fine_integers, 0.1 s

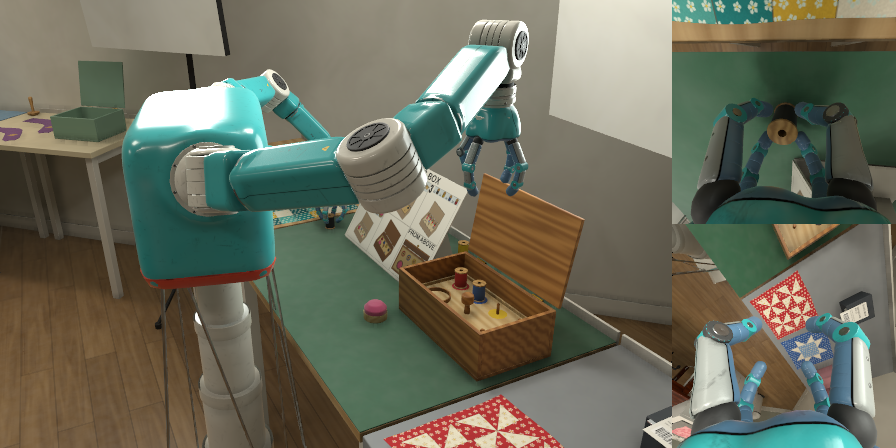R 469 -330 475, 1 0 -100, 52 -85 1, 65, tips 0 -40 123, 39 0 123, 0 39 123, -40 0 123. L 329 613 35, -12 3 -99, 49 87 -3, 37, tips 0 25 123, 25 0 123, 0 -25 123, -27 0 123. Base. Camera 95 -1231 825, 12 91 -40, 99 -15 -3
46897,-33016,47482,30187,8520,61,6536,0,-3955,12299,3924,0,12290,0,3920,12319,-3989,0,12317,32941,61257,3542,-7706,-29193,32,3713,0,2513,12306,2511,0,12304,0,-2541,12331,-2657,0,12288,0,0,0

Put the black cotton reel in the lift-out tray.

46892,-33017,47487,30187,8522,61,6523,0,-3956,12295,3954,0,12294,0,3947,12322,-3891,0,12313,32940,61258,3552,-7704,-29193,32,2839,0,2013,12306,2011,0,12304,0,-2041,12331,-2257,0,12288,6,0,0
